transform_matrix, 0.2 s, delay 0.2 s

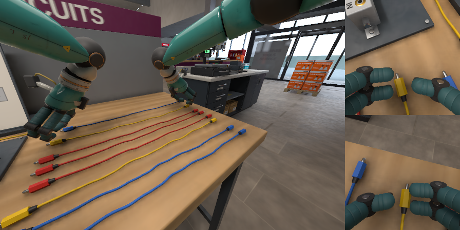R 641 -332 875, 18 -57 -80, -89 -44 11, 16, tips 0 -17 128, 12 16 130, -12 16 130. L 564 143 882, 1 58 -81, 97 -21 -14, 20, tips 0 19 129, 12 -18 130, -12 -18 130. Base. Head -26 26. Camera 191 -40 1061, 81 -39 -43, -44 -90 0
right matrix: 0.417 -0.890 0.182 0.641 -0.691 -0.441 -0.573 -0.332 0.591 0.113 -0.799 0.875; gripper: 0.016; thumb: 0.000 -0.017 0.128; index: 0.012 0.016 0.130; middle: -0.012 0.016 0.130
left matrix: 0.252 0.968 0.010 0.564 0.784 -0.210 0.584 0.143 0.568 -0.139 -0.811 0.882; gripper: 0.020; thumb: 0.000 0.019 0.129; index: 0.012 -0.018 0.130; middle: -0.012 -0.018 0.130
base: 0.000 0.000 0.000
head: -0.450 0.449

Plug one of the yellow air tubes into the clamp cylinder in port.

right matrix: 0.431 -0.888 0.163 0.638 -0.688 -0.440 -0.577 -0.334 0.584 0.137 -0.800 0.875; gripper: 0.020; thumb: 0.000 -0.019 0.129; index: 0.012 0.018 0.131; middle: -0.012 0.018 0.131
head: -0.449 0.449
